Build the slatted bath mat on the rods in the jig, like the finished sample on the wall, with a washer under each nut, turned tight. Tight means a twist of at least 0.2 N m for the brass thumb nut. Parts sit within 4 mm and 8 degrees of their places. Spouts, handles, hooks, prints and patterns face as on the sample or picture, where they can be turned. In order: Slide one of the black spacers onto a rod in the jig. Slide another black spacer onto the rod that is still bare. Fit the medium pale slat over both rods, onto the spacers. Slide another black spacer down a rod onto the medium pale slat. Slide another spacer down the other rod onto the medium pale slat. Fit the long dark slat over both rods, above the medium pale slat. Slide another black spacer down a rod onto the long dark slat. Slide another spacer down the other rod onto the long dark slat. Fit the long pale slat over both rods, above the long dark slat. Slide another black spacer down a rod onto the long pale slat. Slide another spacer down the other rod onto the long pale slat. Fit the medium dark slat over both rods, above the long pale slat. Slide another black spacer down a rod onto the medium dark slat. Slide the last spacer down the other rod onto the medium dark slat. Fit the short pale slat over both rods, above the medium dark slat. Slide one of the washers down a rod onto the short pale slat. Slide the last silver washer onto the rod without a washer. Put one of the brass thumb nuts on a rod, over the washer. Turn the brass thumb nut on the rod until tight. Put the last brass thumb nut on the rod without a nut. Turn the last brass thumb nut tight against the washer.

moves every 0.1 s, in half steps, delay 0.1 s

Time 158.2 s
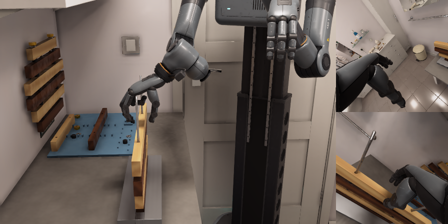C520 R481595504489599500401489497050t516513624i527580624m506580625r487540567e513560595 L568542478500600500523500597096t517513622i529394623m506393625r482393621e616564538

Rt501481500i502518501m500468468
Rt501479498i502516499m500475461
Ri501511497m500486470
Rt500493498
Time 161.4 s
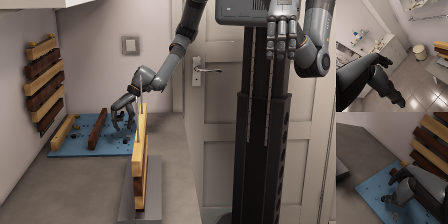C520 R456639592504599486405500468017t517523624i526569625m506544575r487540567e523555675 L568542478500600500523500597096t517513622i529394623m506393625r482393621e616564538

R500532504500500500500
R500514500
R500506500
hold
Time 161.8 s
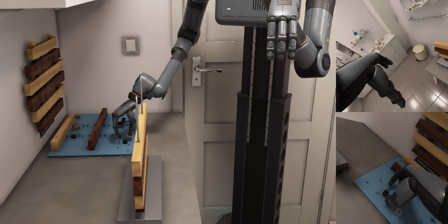C520 R456645593504599486405500468017t517523624i526569625m506544575r487540567e525557672 L568542478500600500523500597096t517513622i529394623m506393625r482393621e616564538

hold
hold
R500512500
R498526500
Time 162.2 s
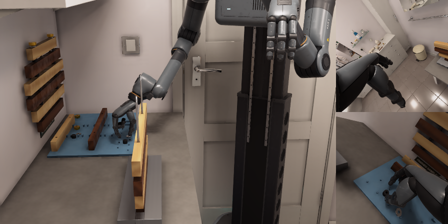C520 R456646593504599486405500468017t517523624i526569625m506544575r487540567e525558672 L568542478500600500523500597096t517513622i529394623m506393625r482393621e616564538

R498528500
R500524500
R500514500
hold
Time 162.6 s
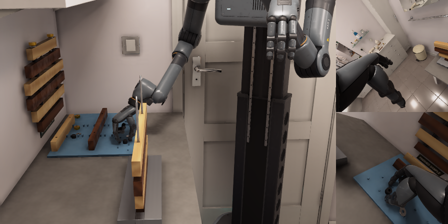C520 R455651593504599486405500468017t517523624i526569625m506544575r487540567e526560669 L568542478500600500523500597096t517513622i529394623m506393625r482393621e616564538

hold
Rt500503500i500496500
Rt500505500i500494500
Rt500505500i500494500
Rt500504500i500494500
